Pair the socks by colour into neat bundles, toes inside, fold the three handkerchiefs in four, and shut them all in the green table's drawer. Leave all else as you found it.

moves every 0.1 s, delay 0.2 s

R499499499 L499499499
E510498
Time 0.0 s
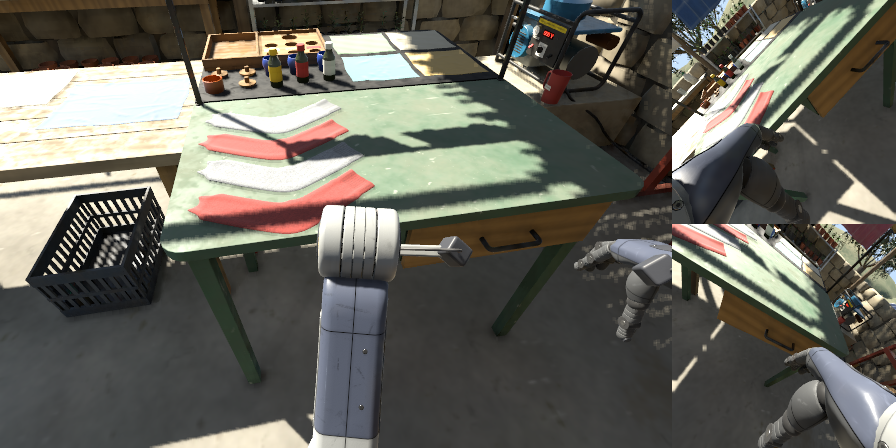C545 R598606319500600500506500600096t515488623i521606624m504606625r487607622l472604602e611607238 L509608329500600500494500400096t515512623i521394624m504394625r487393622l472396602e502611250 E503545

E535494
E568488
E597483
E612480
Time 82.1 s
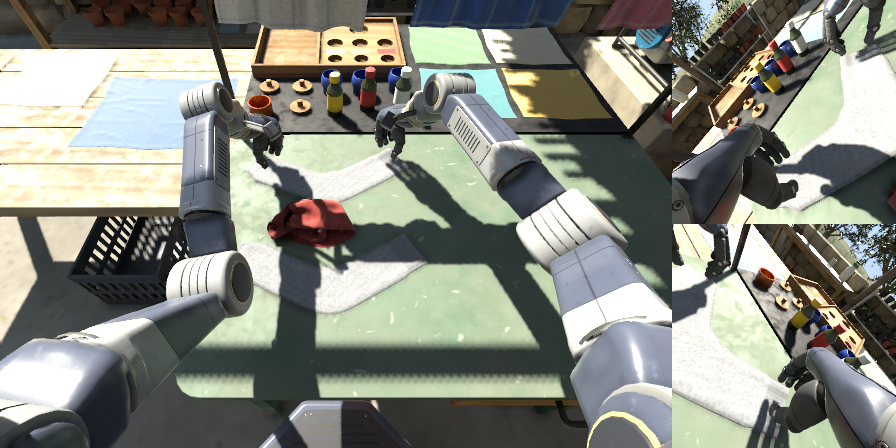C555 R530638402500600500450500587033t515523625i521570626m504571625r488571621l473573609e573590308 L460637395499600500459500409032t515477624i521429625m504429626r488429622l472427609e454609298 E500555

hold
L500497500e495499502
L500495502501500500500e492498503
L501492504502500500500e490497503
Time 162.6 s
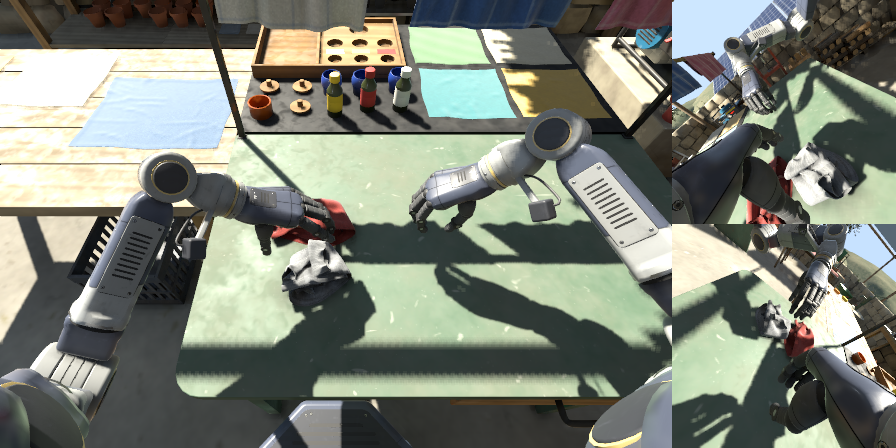C555 R545627339500600500400500508031t515524624i521569626m504570625r487570621l473571610e609595275 L483627329523597503404523486096t515512623i521394624m504393625r488393621l472396602e412620269 E500555

L504505498
L503506498
L502507499
L501509499
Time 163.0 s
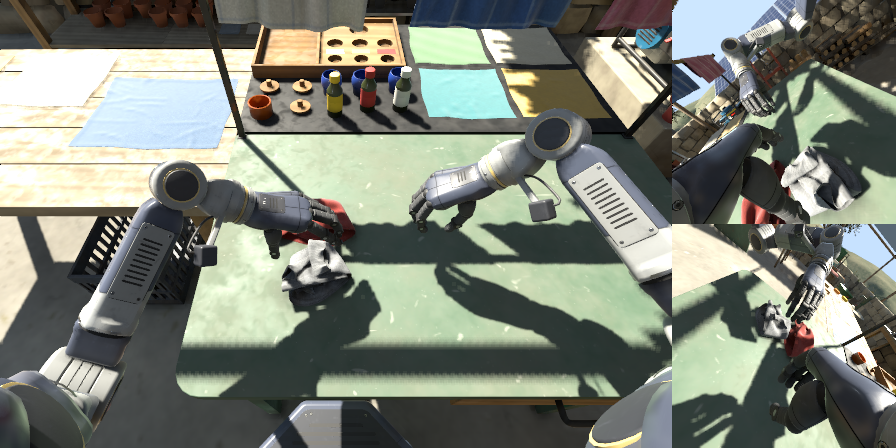C555 R545627339500600500400500508031t515524624i521569626m504570625r487570621l473571610e609595275 L485629328524597503404524487096t515512623i521394624m504393625r488393621l472396602e414622267 E500555

L500509498
L500509498
L500506499
hold
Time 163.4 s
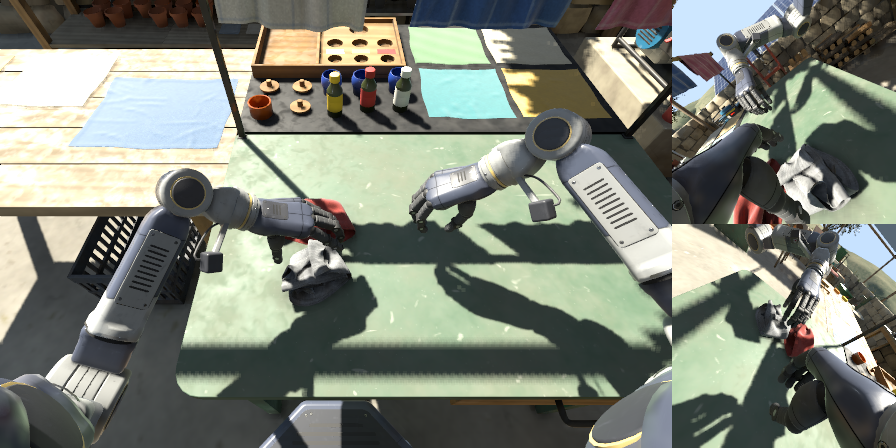C555 R545627339500600500400500508031t515524624i521569626m504570625r487570621l473571610e609595276 L486633328524597503404525486096t515512623i521394624m504393625r488393621l472396602e415623266 E500555

L500500499
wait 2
L500503499
L499507499
L499509499
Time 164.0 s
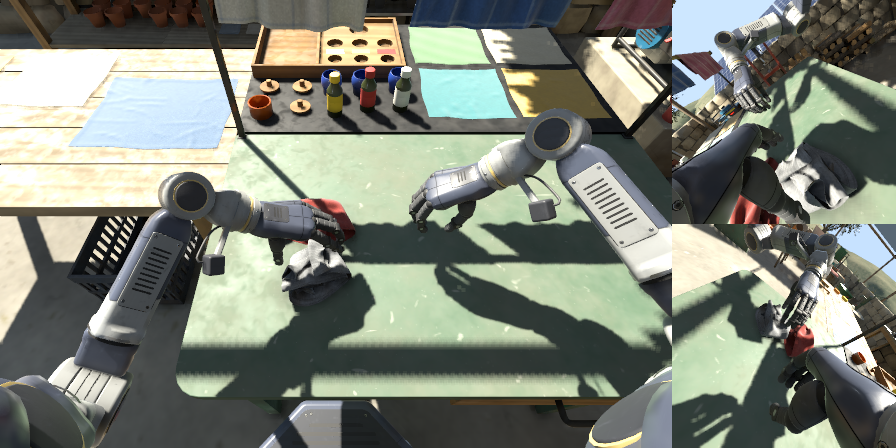C555 R545627339500600500400500508031t515524624i521569626m504570625r487570621l473571610e609595276 L486634328524597503404524487096t515512623i521394624m504393625r488393621l472396602e416624265 E500555

L500511499e500501495
L500512499
L499511499
L500510499
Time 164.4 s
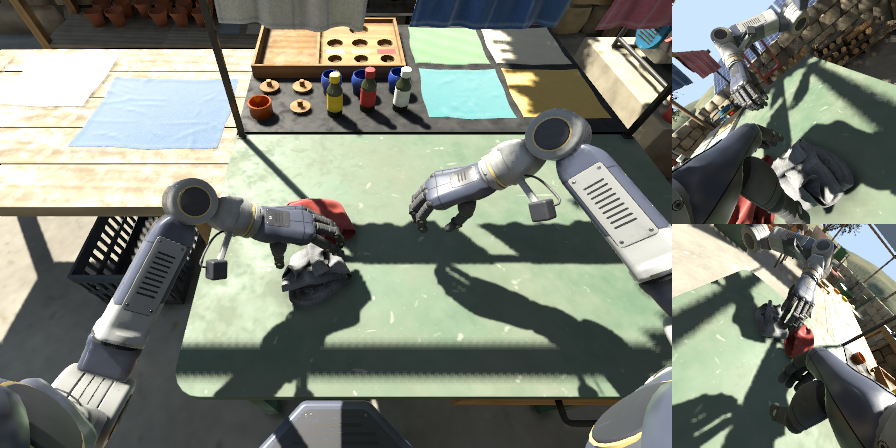C555 R545627339500600500400500508031t515524624i521569626m504570625r487570621l473571610e609595275 L486639328524597503404525486096t515512623i521394624m504393625r488393621l472396602e416625262 E500555

L500508499
L499504499
hold
hold
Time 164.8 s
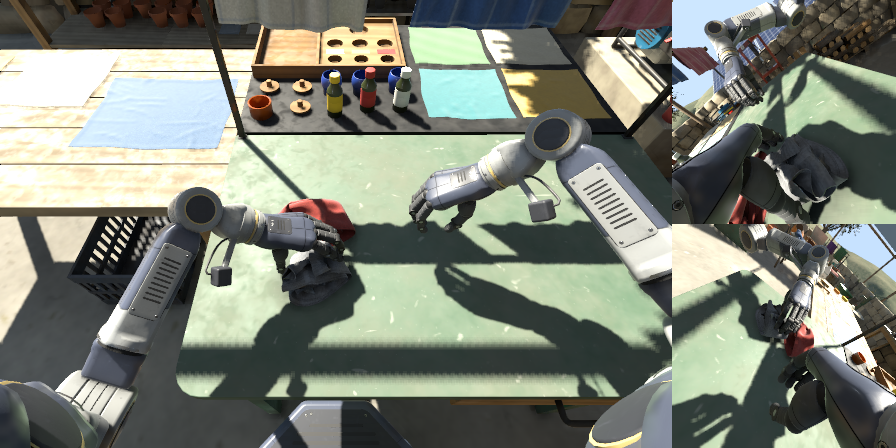C555 R545628339500600500400500508031t515524624i521569626m504570625r487570621l473571610e609595275 L486643328524597503404524487096t515512623i521394624m504393625r488393621l472396602e418626261 E500555

hold
hold
hold
L499499499
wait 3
L500501499500500501500
L500502499500500503500
L500502499500500504500
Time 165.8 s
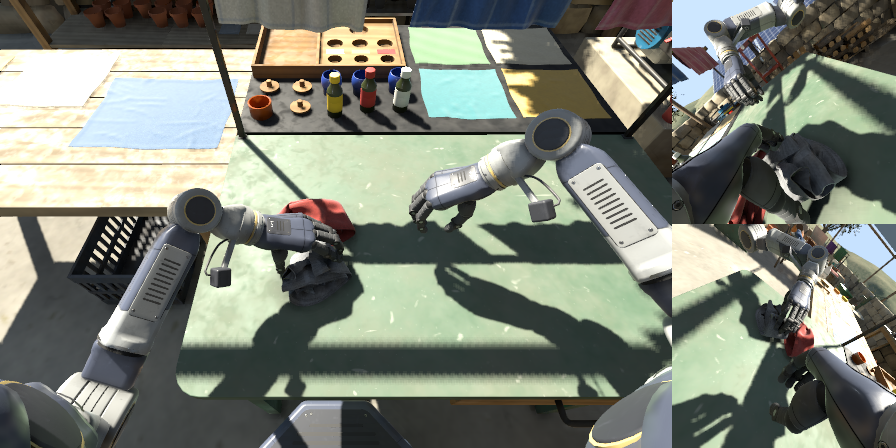C555 R545628339500600500400500508031t515524624i521569626m504570625r487570621l473571610e609595275 L486643328524597503404524486096t515512623i521394624m504393625r488393621l472396602e418625261 E500555

L500502499499500503500
hold
hold
hold
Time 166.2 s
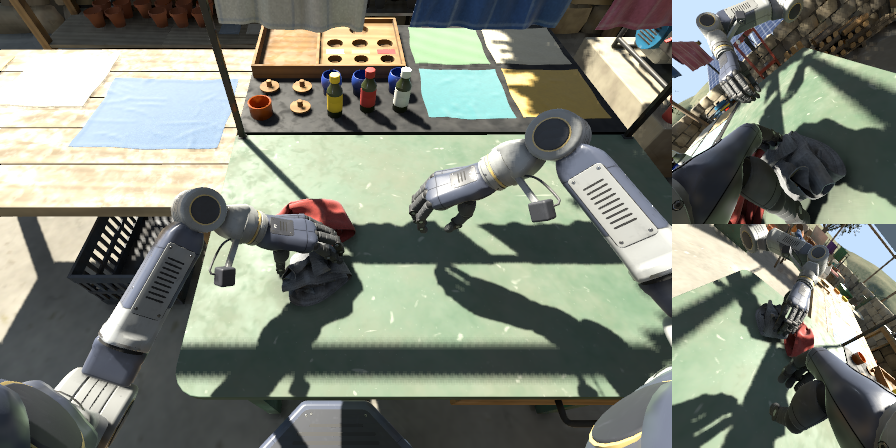C555 R545628339500600500400500508031t515524624i521569626m504570625r487570621l473571610e609595275 L486644328520598502403520486096t515512623i521394624m504393625r488393621l472396602e417625262 E500555

L498499498t500487501i500508501m500509500r500509500l500506503
L497499498t500484501i500512501m500513500r500513500l501509505
L496499499t500485501i500513501m500513501r500513500
L496498499t500488500i500511500m500513500r500512500l500506503
L496498499t500487500i500512500m500512500r500513500l500508503
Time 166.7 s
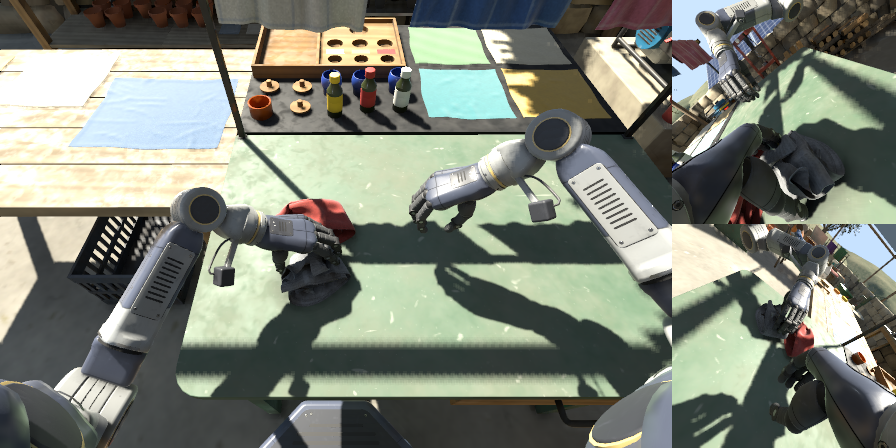C555 R545628339500600500400500508031t515524624i521569626m504570625r487570621l473571610e609595276 L485644327520598502403520486081t515499624i521404625m504403625r488403621l472402606e417625262 E500555

L496498499t500487500i500511500m500512500r500513500l500509502
L496498499t500488500i500511500m500512500r500512500l500510501
L497498499t500490500i500512500m500512500r500512500l500513500
L497498499501500499500t500497500i500503500m500501500r500505500l500509500
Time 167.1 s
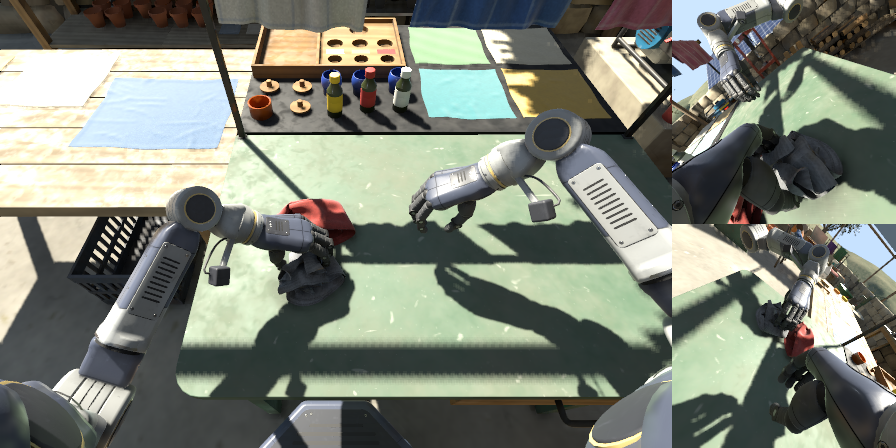C555 R545628339500600500400500508031t515524624i521569626m504570625r487570621l473571610e609595275 L484644327520598502403520486055t515487624i521417626m504416625r488417621l472411609e417625261 E500555

L497497498t501483496i500510498m500505499r500505500l500509500
L497497498500500499500t503470490i500516496m500509497r500504500l500507500
L497498499500500498500t503468488i499519495m500512497
L496498499t502480493i499514497m500509498r500505500l500505500
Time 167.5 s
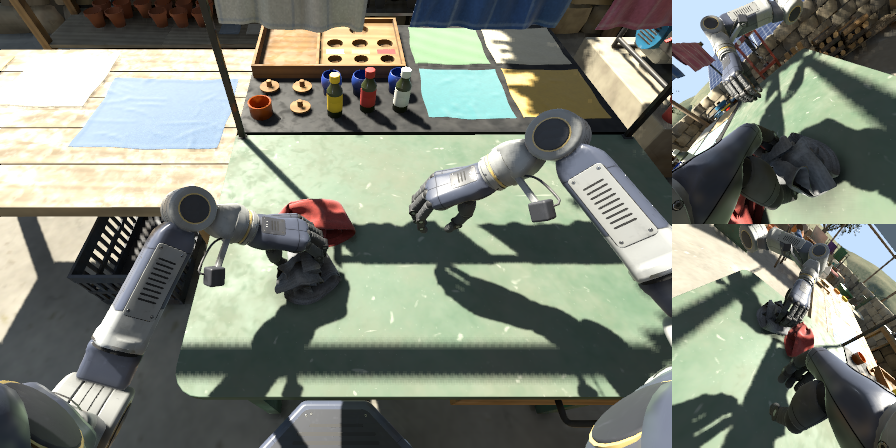C555 R545628339500600500400500508031t515524624i521569626m504570625r487570621l473571610e609595275 L482643327521598503403521486038t515477624i521425625m504424625r488426621l472424609e417625260 E500555

L496498499500500499500t501492498i500510499m500505500r500505500l500505500
L497498499500500498500t500498500i500506499m500503500r500505500
L497497499t500500501i500505499m500503500r500505500l500504500
L497497499500500499500t500501501i500504499m500502500r500505500l500504500
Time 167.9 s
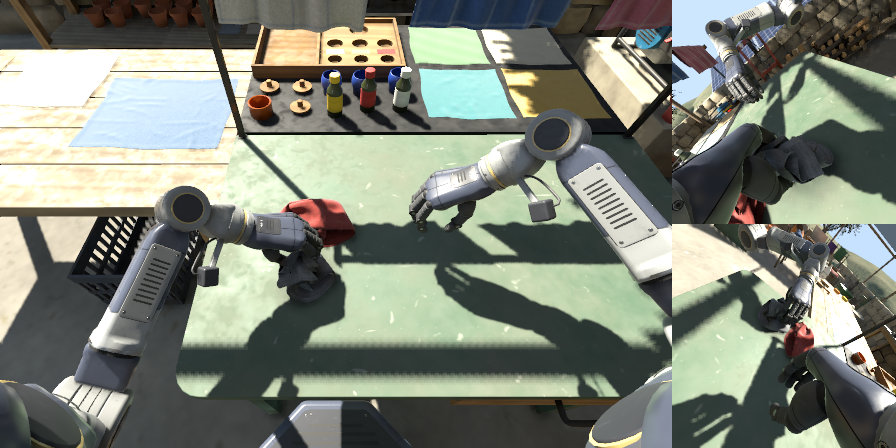C555 R545628339500600500400500508031t515524624i521569626m504570625r487570621l473571610e609595275 L481642327523597503404523486013t516462621i521434625m504433624r488433622l472432609e417625259 E500555

L497497499501500499500t500502501i500503500
L497498499501500498500t500502501i500501500m500500501r500502500
L497497498t499502501
L497497498500500499500i500501500
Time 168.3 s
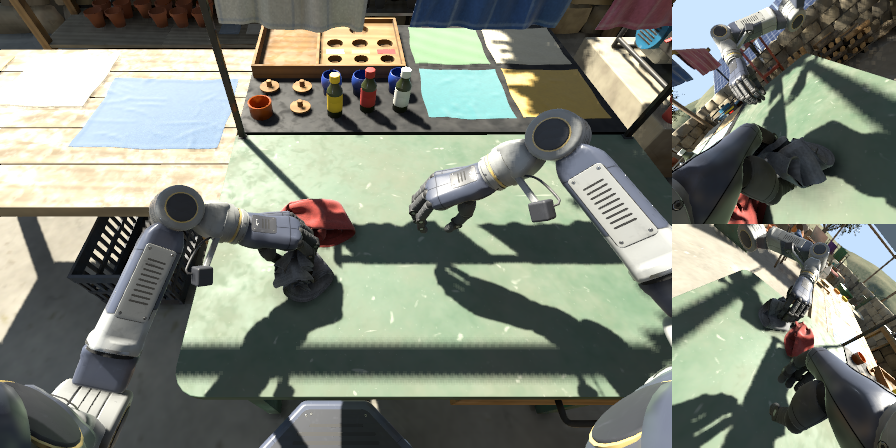C555 R545628339500600500400500508031t515524624i521569626m504570625r487570621l473571610e609595275 L480641327525597503404525487018t516467623i521434625m504434624r488438622l472436609e417626258 E500555

L496497499500500499500t499501500m500501500r500501500l500501500
L496497499500500499500
L497497499r500502500
L498498499
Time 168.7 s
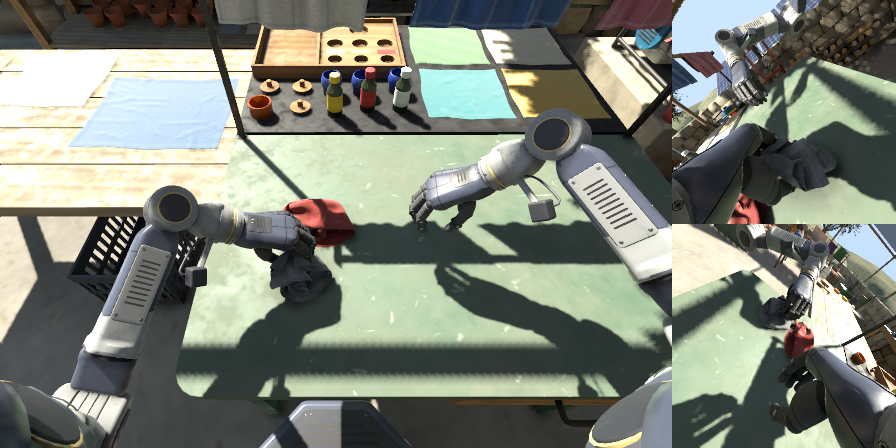C555 R545628339500600500400500508031t515524624i521569626m504570625r487570621l473571610e609595276 L478640327527596503405527487022t515471624i521434625m504434625r488438622l472437609e417626258 E500555

Lt500499500
hold
hold
L498497499500500498500t500501500i500499500m500499500r500498500l500499500
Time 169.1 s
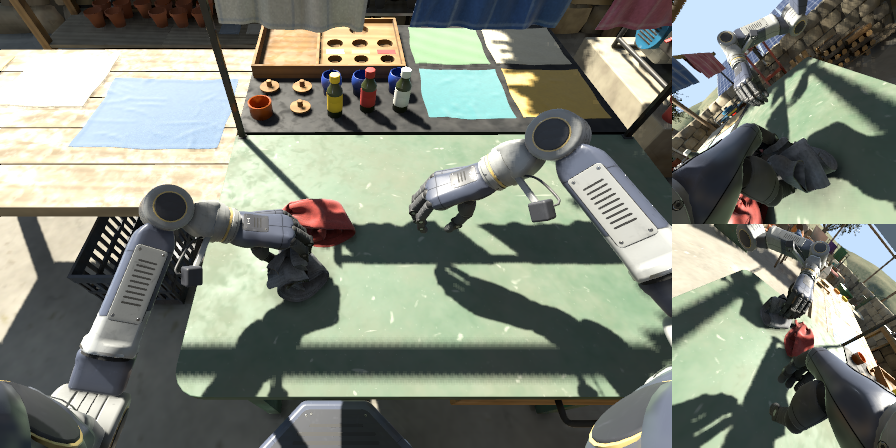C555 R546628339500600500400500508031t515524624i521569626m504570625r487570621l473571610e609595276 L478639327527596503405527486023t515472624i521434625m504434625r488440622l472437609e417626258 E500555

L496495498t500506500i500494500m500494500r500491500l500492501
L494495498501500498500t500512500i500489500m500488500r500488500l499484501
L493495498501500498500t500512500i500489500m500488500r500484500l500487500
L493495498t500509500r500489500l501489499
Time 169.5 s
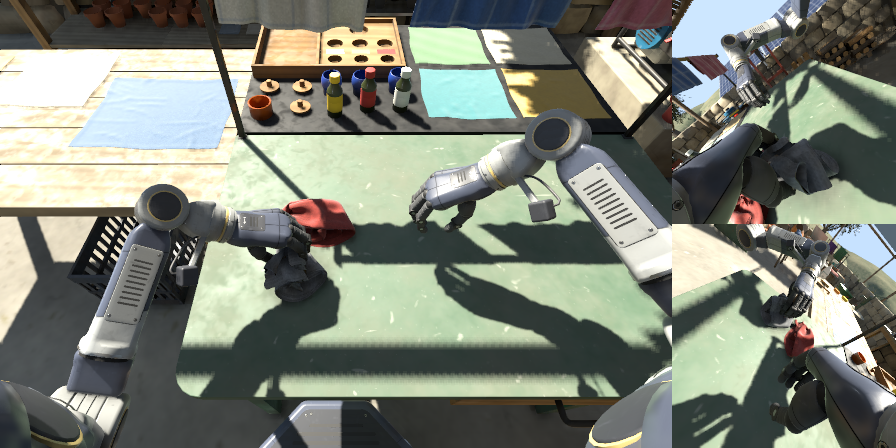C555 R546628339500600500400500508031t515524624i521569626m504570625r487570621l473571610e609595275 L476638327530595504406530486034t515477624i521428625m504429625r488432622l472430610e417626257 E500555

L492495499t500504500r500493500l501494499
L490495499
L489496499
L488496499
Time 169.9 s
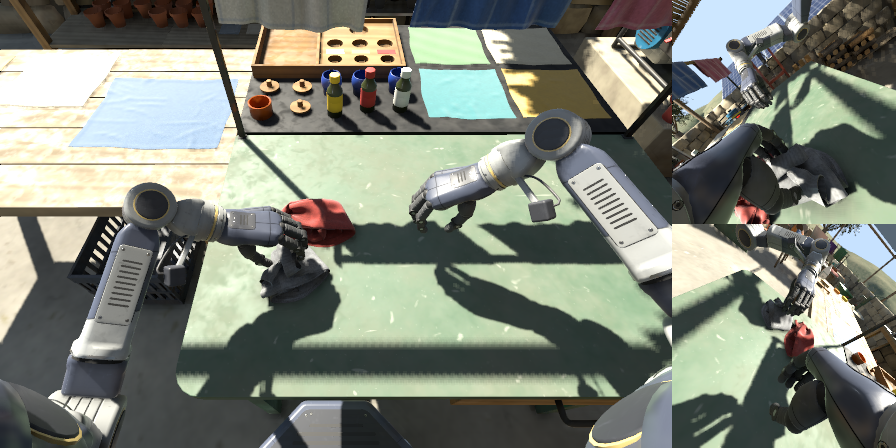C555 R545628339500600500400500508031t515524624i521569626m504570625r487570621l473571610e609595276 L473636326531595504406531487050t515486624i521421625m504421625r488421622l472418609e416626256 E500555

L488496499e492497500
L488496499
L487494499
L487492500
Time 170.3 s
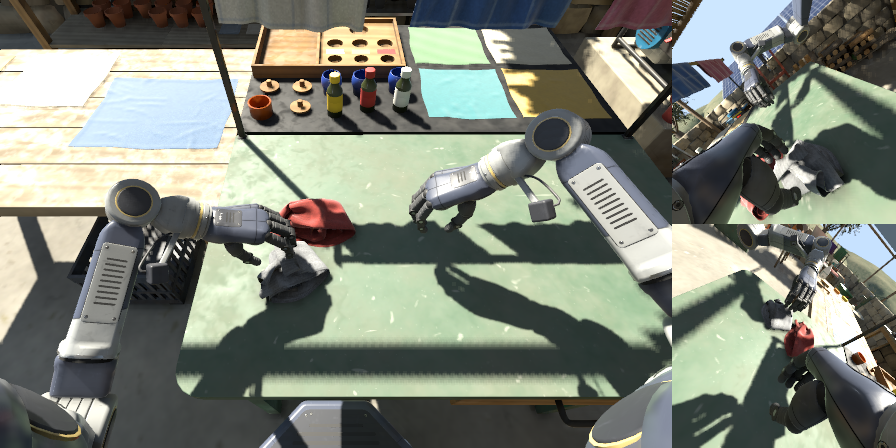C555 R546627339500600500400500508031t515524624i521569626m504570625r487570621l473571610e609595276 L468634326530595504406531487050t515486624i521421625m504421625r488421622l472418609e414625256 E500555

L487492500
L487492501
L487492502
L488493502
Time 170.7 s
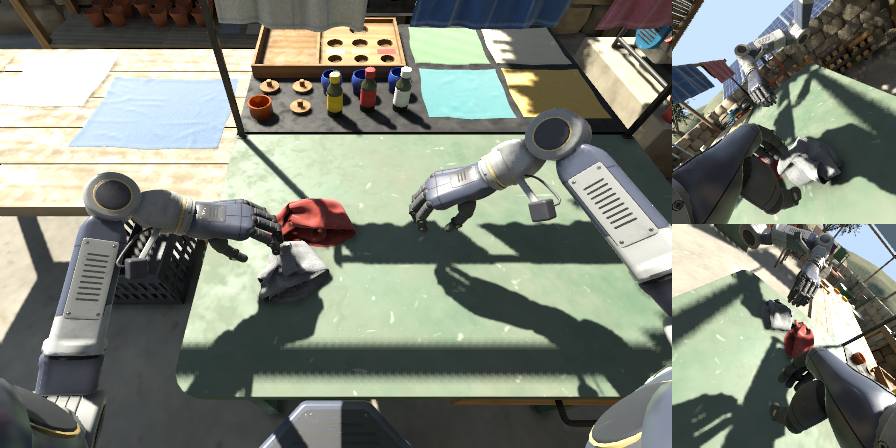C555 R546627339500600500400500508031t515524624i521569626m504570625r487570621l473571610e609595276 L463631327531595504406531487050t515486624i521421625m504421625r488421622l472418609e411623257 E500555

L489495502
L490496502
L490498502
L491499502500500501500
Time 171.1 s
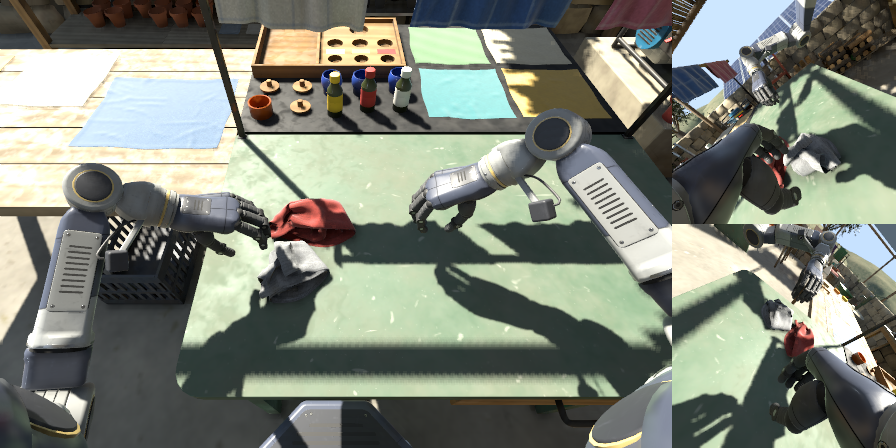C555 R546627339500600500400500508031t515524624i521569626m504570625r487570621l473571610e609595276 L457628328531595504406531487050t515486624i521421625m504421625r488421622l472418609e408621258 E500555

L492498503500501503500
L492498504499501503500
L492499504499501503500
L493499504500501504500
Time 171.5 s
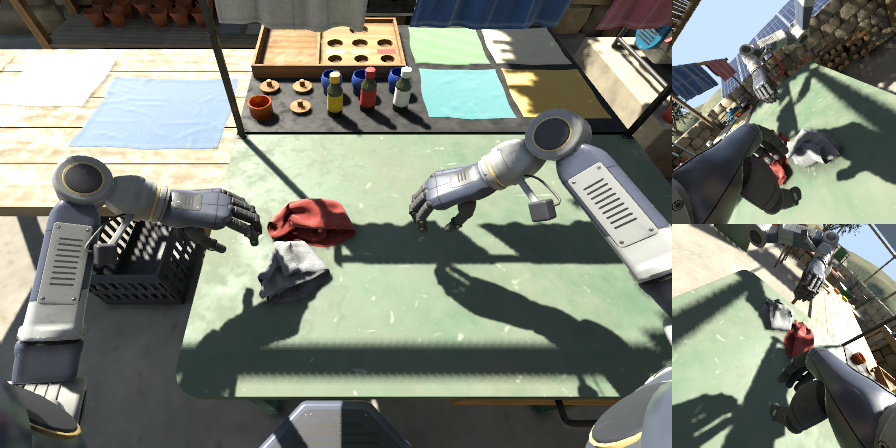C555 R546627339500600500400500508031t515524624i521569626m504570625r487570621l473571610e609595276 L453628330528596503405528487050t515486624i521421625m504421625r488421622l472418609e405619261 E500555

L494498504500502505500
L494498504500502505500
L494499505500502505500
L495499505500501505500
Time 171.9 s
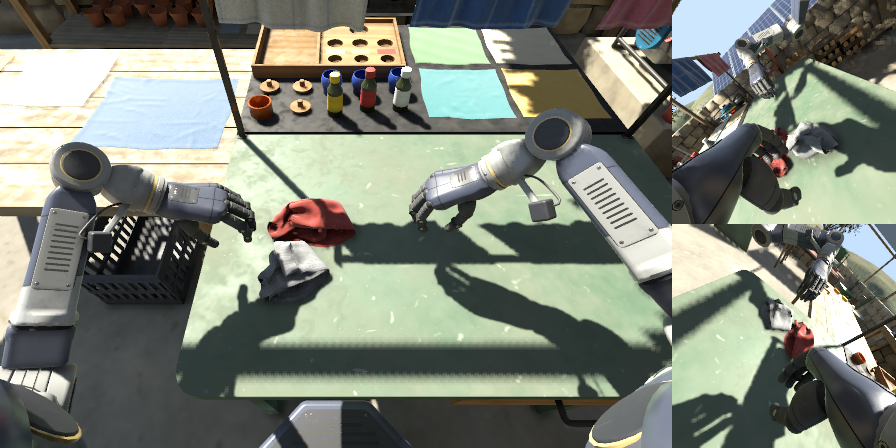C555 R546627339500600500400500508031t515524624i521569626m504570625r487570621l473571610e609595276 L450627332521598502403521490050t515486624i521421625m504421625r488421622l472418609e402616264 E500555

L496499505500501505500
L496499504500502506500e492489510
L497499504499502506500
L498499504499502505500
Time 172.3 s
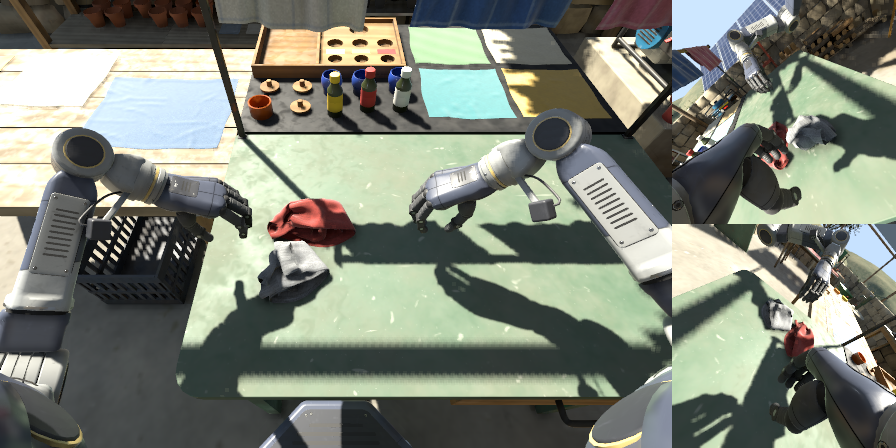C555 R546627339500600500400500508031t515524624i521569626m504570625r487570621l473571610e609595275 L447627335513599501401513492050t515486624i521421625m504421625r488421622l472418609e400612268 E500555

L498500504500502505500
L498499504500501505500
L499499504500501504500
L499500503500501504500
